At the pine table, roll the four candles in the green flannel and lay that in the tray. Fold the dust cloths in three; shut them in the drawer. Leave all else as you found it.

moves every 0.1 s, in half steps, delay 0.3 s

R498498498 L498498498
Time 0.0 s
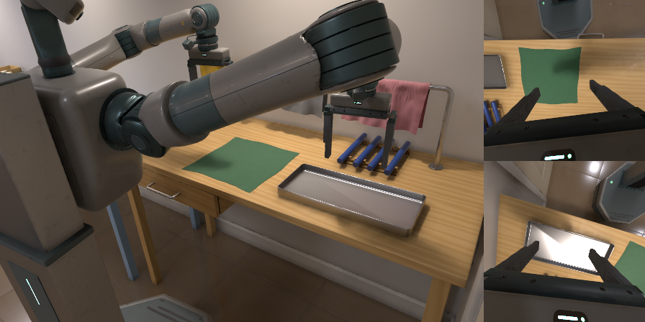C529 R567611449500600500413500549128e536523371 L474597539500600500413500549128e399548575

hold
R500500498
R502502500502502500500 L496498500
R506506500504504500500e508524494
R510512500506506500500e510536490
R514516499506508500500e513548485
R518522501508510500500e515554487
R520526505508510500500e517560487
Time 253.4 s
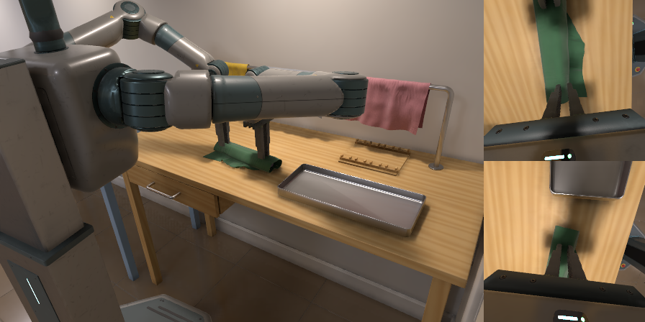C529 R512642520500600501434501425016e556566448 L477642550500600500434500425016e407529569

R475498473 L475498473
R477498475 L477500473
R479500475 L477500475
R479500479 L479500477
R481500481 L479498479
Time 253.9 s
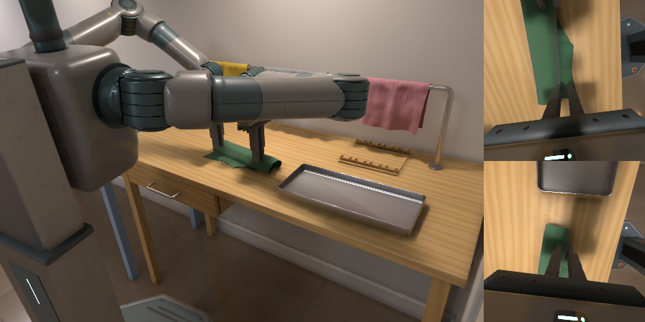C529 R507642515501600500434501425016e556567446 L472642545500600500434500425016e405526569

R485498489 L485498485
hold
hold
hold
R500490502500500500497 L502490504500500500496
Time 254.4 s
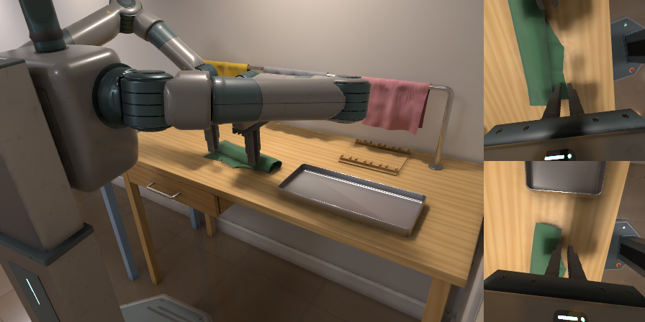C529 R503642510500600500434501425016e557568445 L468642540500600500434500425016e405524568

R504482508 L509482512
R515476519 L519476525
R525478529 L532478539
R532486537 L540486548
R532494539 L545494552
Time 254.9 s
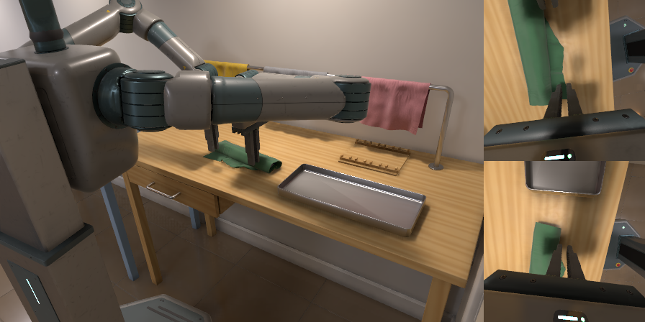C529 R503641511500600500434500425013e557567445 L468641540500600500434500425012e405524568

R528502535 L540502546
R521506527 L532508539e516526497
R515512515 L519514525
R508516508 L509516514
R502516502 L502516504
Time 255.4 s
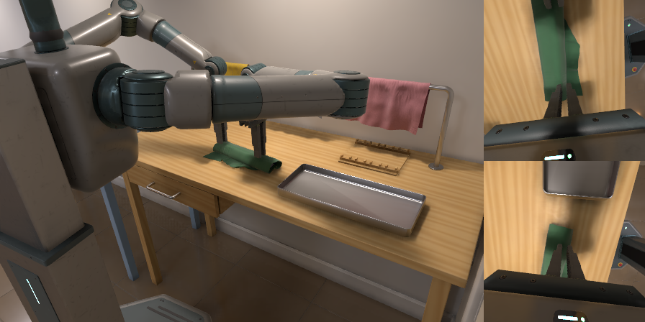C529 R510639518500600500434500425013e556566447 L476638550500600500434499425012e406527569

R496512500 L498514498
R492506496 L492508492
R488502491 L485504487
R485502485 L481502481
R483502481e502496496 L477502477
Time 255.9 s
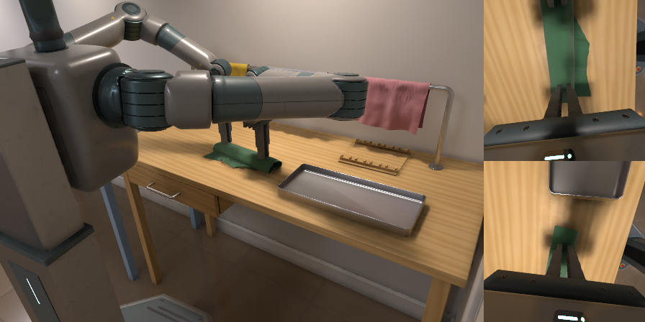C529 R512642520500600500434500425013e556567448 L479642553500600500434500425012e407530569

R479500477 L475500475
R477498475 L473498473
R477498475 L473498471
R479498475498500500497 L473498471
R479498477 L475498475
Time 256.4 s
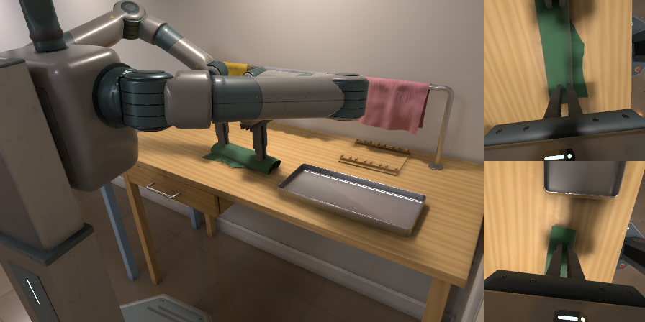C529 R509642518500600501434501425013e556567447 L476642550500600500434500425012e407529569

R481498481 L479498479
R485498489500500500500 L485500485
R492500494500500500503
hold
hold
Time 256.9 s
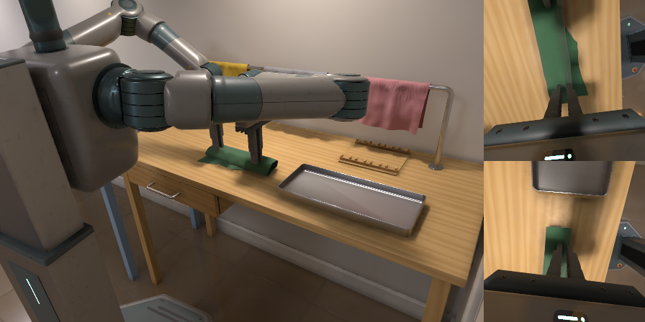C529 R505642513500600500434500425010e557567446 L471642544500600500434500425012e405526569

hold
hold
hold
hold
hold
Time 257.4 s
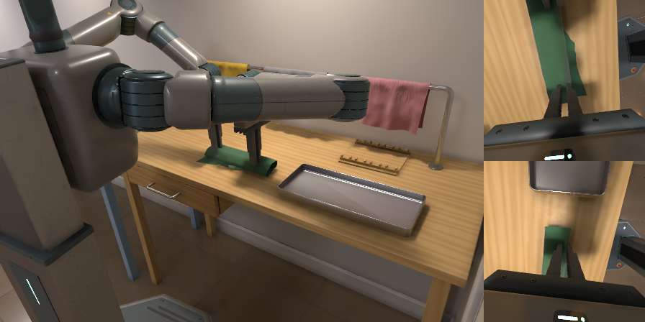C529 R505642512500600500434500425013e557567446 L471642543500600500434500425012e405526569

R500490500500500500488 L498492500500500500488
R502484506 L502484504
R515480519 L513480515
R526482533 L523480529
R536490542 L532490541
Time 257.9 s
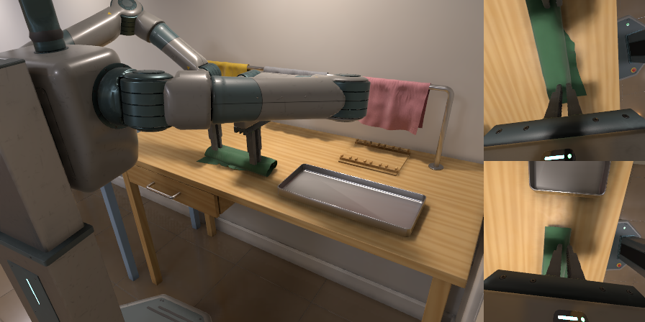C529 R505642512500600500434500425011e557567446 L471642543500600500434500425000e405526569

R538498546 L536500542e514524497
R532510539 L530512535
R523518527 L521520525
R513524513 L511524514
R502526506 L502526506
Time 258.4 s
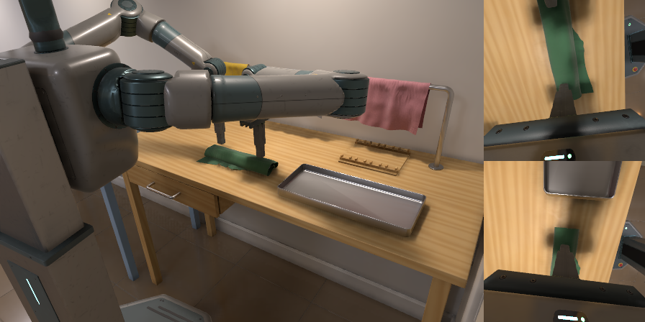C529 R510640519500600500434500425000e556565448 L476639549500600500434500425000e406527569

R498522500 L498524500
R496518498 L496520496
R492510492 L494510492
R487504487 L487504489
R483500481 L483498483
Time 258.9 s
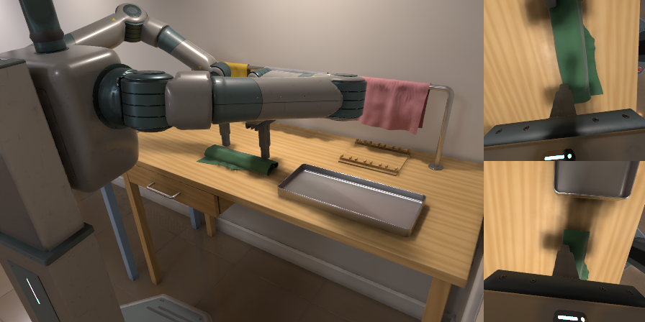C529 R514644522500600500434500425000e556568449 L479645552500600500434500425000e408532569

R479500479 L479498479
R477502477 L479498477
R477502475 L477498477
R479502475 L479498477
R479502475e502498494 L479500479
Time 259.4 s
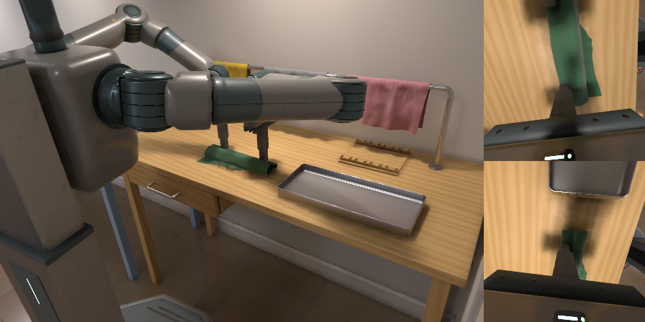C529 R512645520500600500434501425000e556569448 L477646550500600500434500425000e408532569

L485500485
R489502488
hold
hold
hold
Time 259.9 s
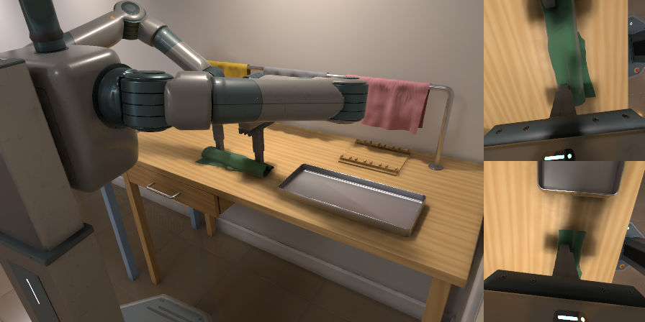C529 R508645516501600501434501425000e556568447 L473646546500600500434500425000e407529569

R498494498 L498492500
R498488500 L498486502
R504486506 L504484506
R509486512 L509486512
R511494514 L511494514
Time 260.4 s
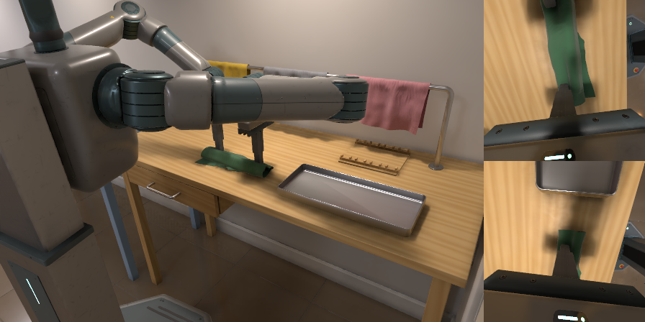C529 R508645516500600500434500425000e556568447 L473645546500600500434500425000e407529569

R511504512 L509504514
R504512508 L506512508
R500516502 L500516502
R494510494 L494512494
R487506489 L487506489
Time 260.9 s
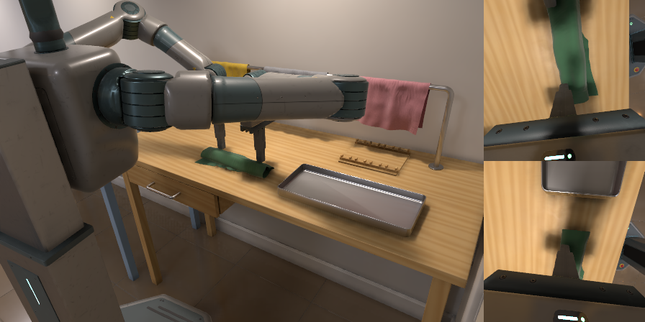C529 R510644518500600500434500425000e556567448 L475644548500600500434500425000e407529569

R483504481 L483500481
R479504477 L479500477e500492498
R477504473 L477500475e502490496
R475502473 L475502473
R475502473 L475502473
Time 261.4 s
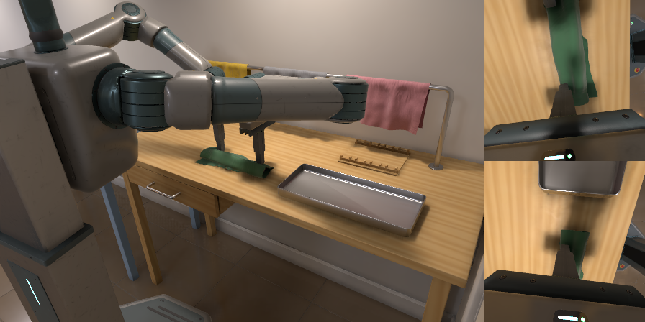C529 R508646516500600500434500425000e556568447 L473646546500600500434500425000e407530569

R477502475 L475504475
R481502481 L481504483
hold
R494502494
hold
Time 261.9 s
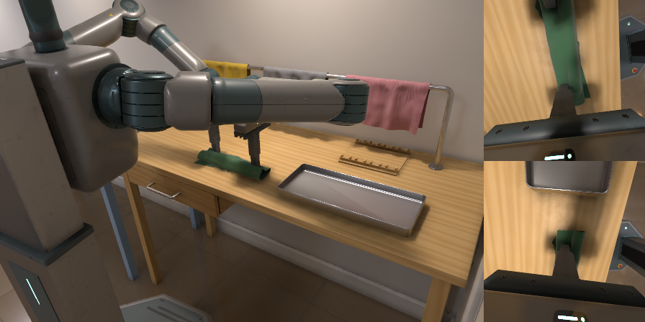C529 R504646512501600500434501425000e556569446 L469646542500600500434501425000e407527568

hold
hold
hold
hold
hold
hold
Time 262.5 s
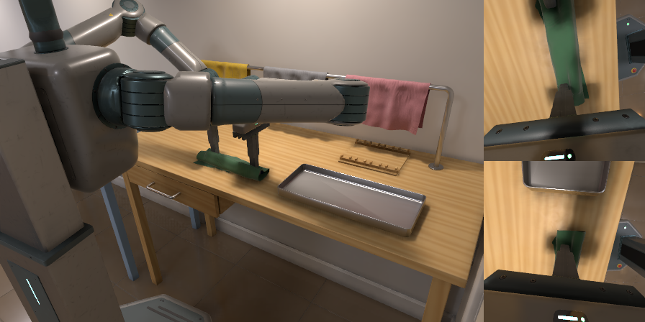C529 R504646511500600500434501425000e556569445 L469646541500600500434500425000e406527568

hold
hold
hold
hold
hold
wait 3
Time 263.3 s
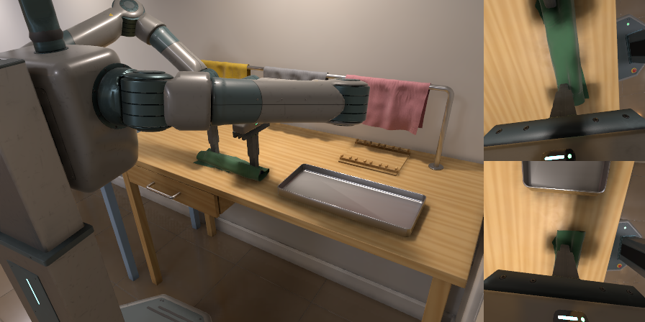C529 R504646511500600500434500425000e556569445 L469646541500600500434500425000e406527568

hold
hold
R498494498 L496494498
R500486502 L498486500
R506484508 L504484508
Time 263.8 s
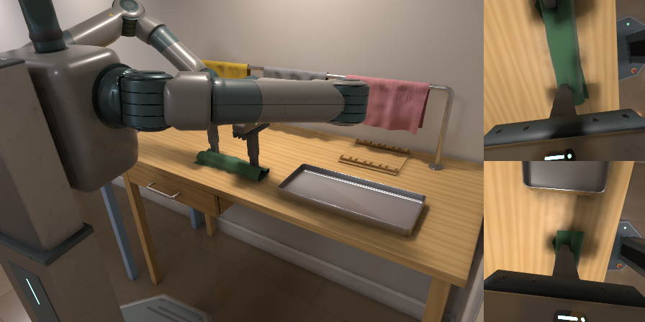C529 R504646511500600500434500425000e556569445 L469646541500600500434500425000e406527568

R511486516 L511486516
R515494519 L515494519
R513504519 L513504519
R509512512 L509514512
R502516504 L502516504
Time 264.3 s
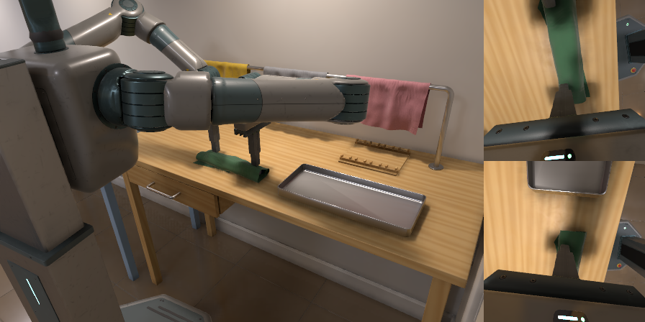C529 R505644512500600500434500425000e556568446 L470644542500600500434500425000e406526568

R494512494 L494512494
R487506487 L487504489
R481502481 L481502481
R479502477 L479502477
R477502475 L477502475
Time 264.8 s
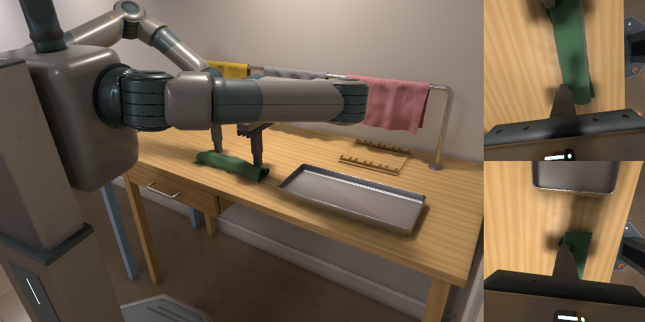C529 R506646514500600500434500425000e556569446 L471646544500600500434500425000e407529569

R477502473 L475504475e502492496
R477502475e502498496 L475504475
R477500475 L477502477
R483492483 L483494483
R492486490 L490486492
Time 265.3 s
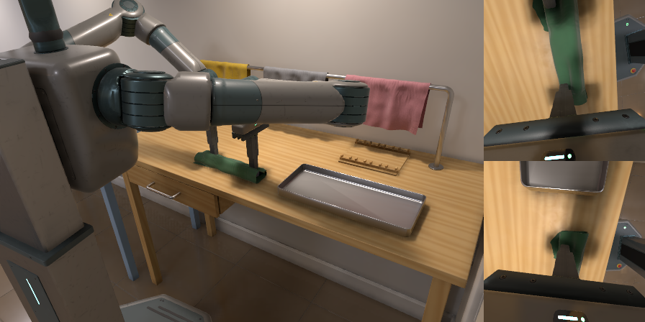C529 R503646510500600500434501425000e556570445 L468646540500600500434500425000e406527568

R502482504 L502484504
R511484516 L511486514
R515494521 L515494519
R515504521 L515504519
R509512514 L509512514
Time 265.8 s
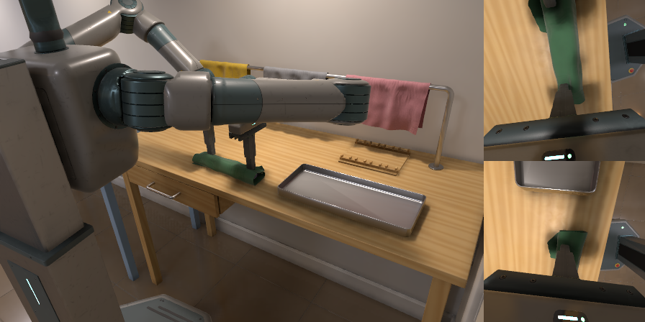C529 R501644508500600500434500425000e557569445 L466644538500600500434500425000e406524568

R502516504 L502516504
R494512494 L494512494
R487506487 L487506487
R483502481 L481502481
R479502477 L479502477
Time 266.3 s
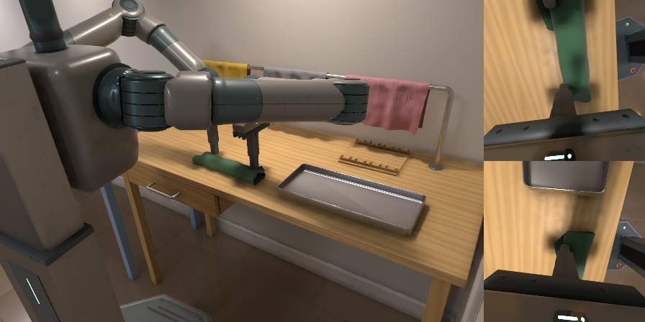C529 R504646511500600500434500425000e556569446 L469646541500600500434500425000e406527568

R477504475 L477502475
R477504473 L475504475
R477504473 L477504475
R477504475 L477504477e506494494
R483504481 L481504481
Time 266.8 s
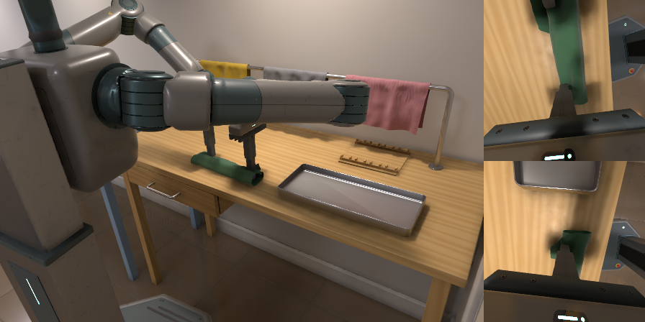C529 R500646507500600500434501425000e556570445 L465646537500600500434500425000e406526568

L487504489
hold
hold
hold
hold
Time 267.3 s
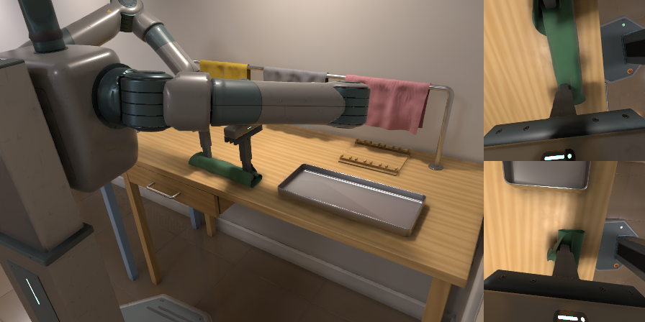C529 R497646504501600501434501425000e556570444 L462646534501600500434501425000e407523567

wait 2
R498498498 L494494498
R500492502 L492484500
R507490512 L484468507
R517488523 L477454513
R526492533 L461444524
R530494537 L445442531
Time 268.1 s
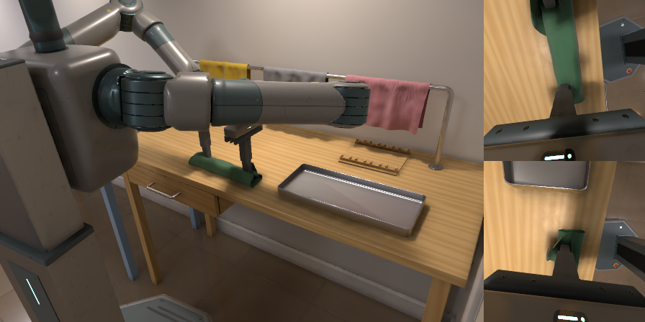C529 R498645504500600500434500425000e556570444 L462645534500600500434500425000e406523567

R528494539 L430444537
R526490537 L426452536e419460524
R515490527 L443466525
hold
L488494503
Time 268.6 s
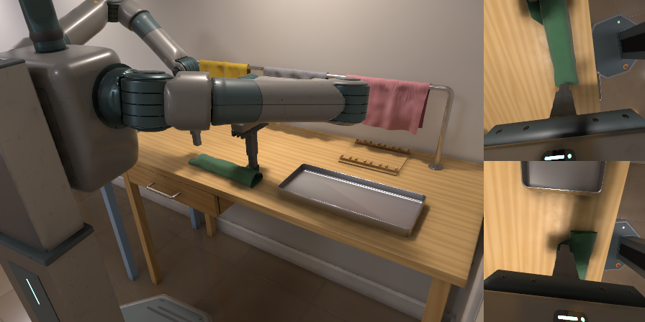C529 R503644511500600500434500425000e556569445 L453634540501600500434500425000e395515571

hold
hold
hold
hold
R494492502500500500540 L484494505500500500540
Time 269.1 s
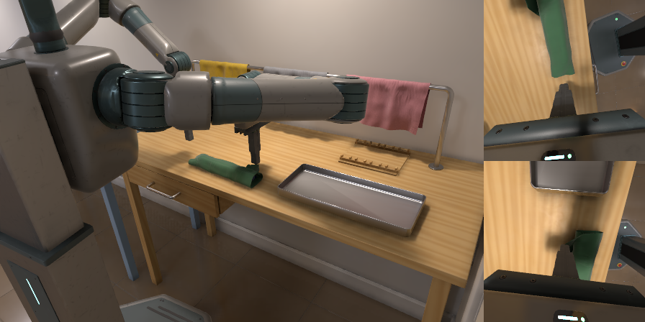C529 R505643513500600500434500425000e556568447 L447631542500600500434500425000e387511573

R492482506500500500540 L470488509500500500540
R487470513500500500540e497480522 L449480518500500500540
R479462517500500500540e497478526 L433474525500500500516
R461464516500500500539 L421472528
R440474511 L419474526500498500500e401506531
R424486506500498500500 L423478522e405514529
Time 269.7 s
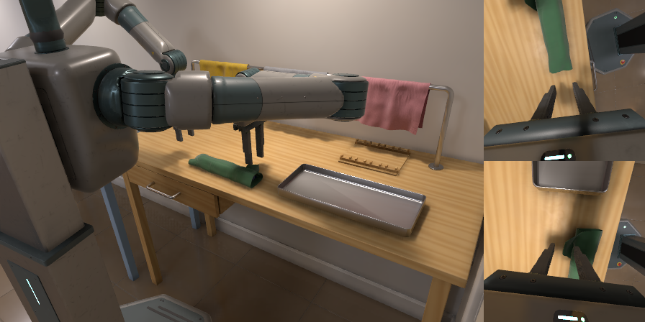C529 R504640515500600500434500425064e556567448 L442629544500600500434500425050e383509574

R414496500 L431482519500496500500
R410502498500496500500 L435484517500496500500
R410504496 L441484515500496500500e430508511
R422504496 L450486510500496500500e437516513
R438502497 L460490508e447524515
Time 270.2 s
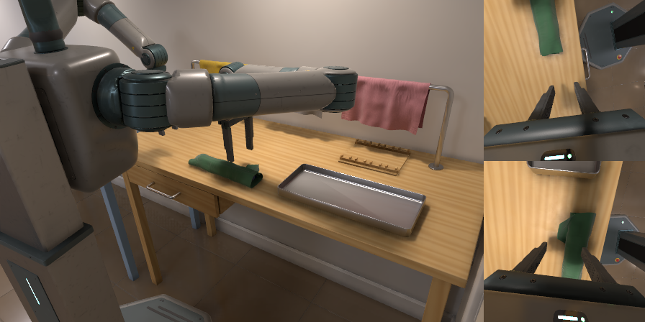C529 R491637517500600500435500424089e553566458 L427624549501600500435500424050e364509578

R462502498 L474494505e468520510
Le484516507
L496498498
hold
hold
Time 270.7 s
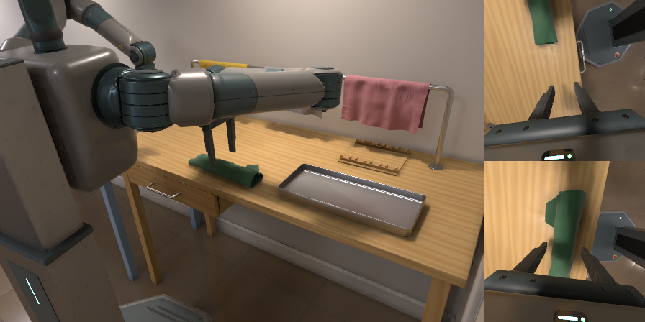C529 R477637516500600500436500424089e548568470 L418622552501600500437500422050e351511581

hold
hold
R500504498500500500494
R500512498
R502524496
R504532494
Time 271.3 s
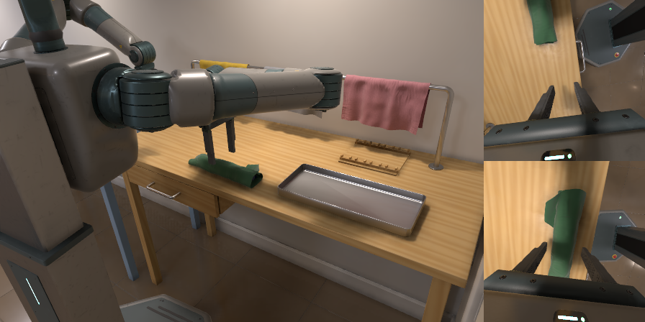C529 R477638516500600500436500424089e548569470 L418622551500600500437500422050e351511581

R504538494
R504538496
R502540496
R500538498
R498534498
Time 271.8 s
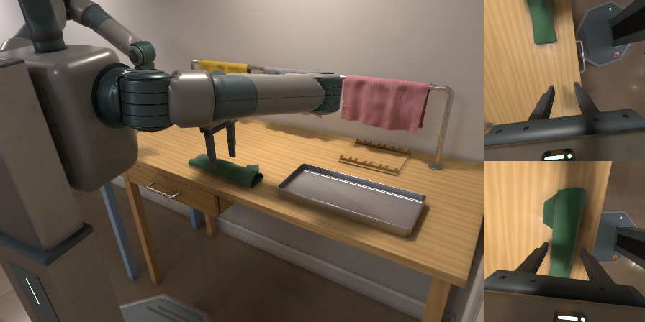C529 R478643516500600500436500424083e548572469 L418622551500600500437500422050e351511581

R498526498
hold
hold
hold
hold
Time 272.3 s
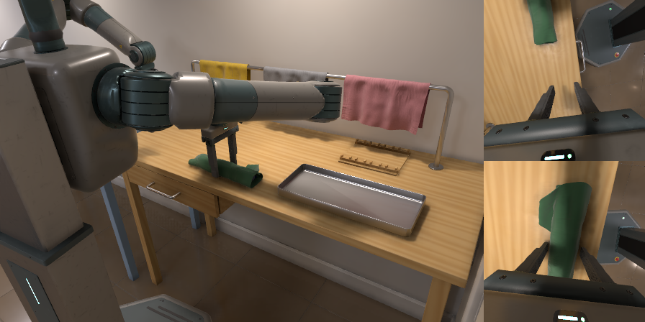C529 R478651516500600500436500424083e547577468 L418622551500600500437500422050e351511581

R498498500500500500495
hold
R498498500500500500495
R500498498
R500498498500500500495
hold
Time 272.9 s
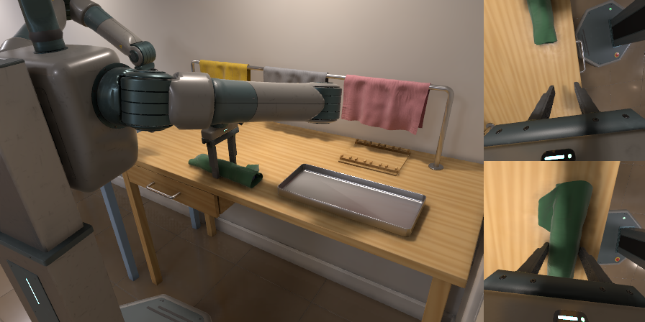C529 R478651516500600500436500424078e547577468 L418622551500600500437500422050e351511581

R498500498500500500495
hold
R498500498500500500495
hold
R500498498502500498495
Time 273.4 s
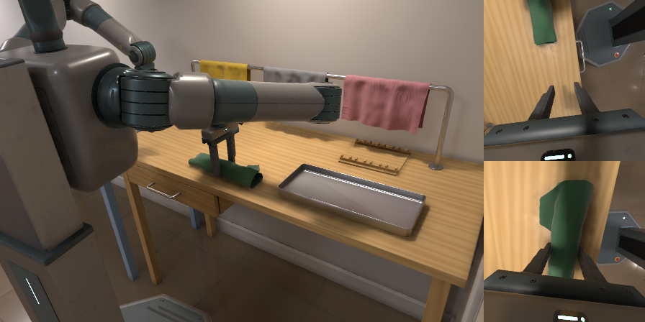C529 R478651516500600500436500424065e547577467 L418622551500600500437500422050e351511581

hold
hold
R498500498500500500500
hold
hold
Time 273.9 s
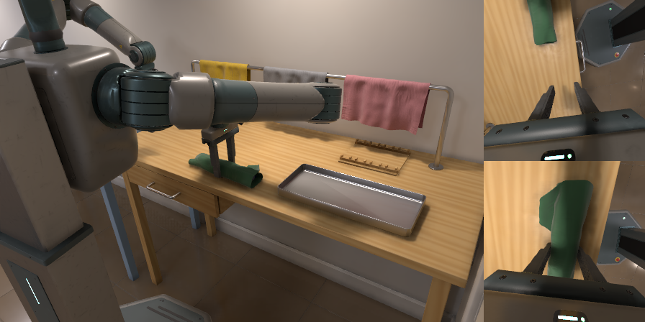C529 R478651516500600500436500424064e547577467 L418622551500600500437500422050e351511581

hold
R498496500
hold
R500492500
R500492498
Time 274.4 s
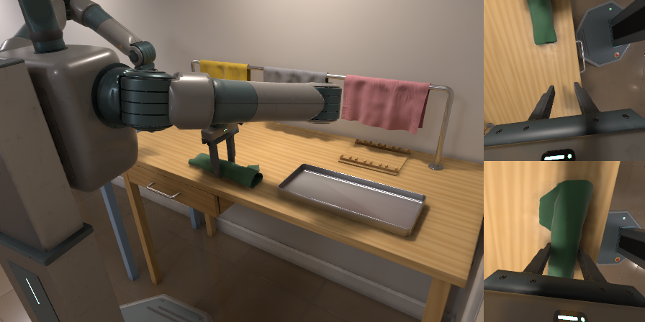C529 R478651516500600500436500423064e547577468 L418622551500600500437500422050e351511581

R500490498
R498490498
R498490498500500500505
R498488498
R498486498
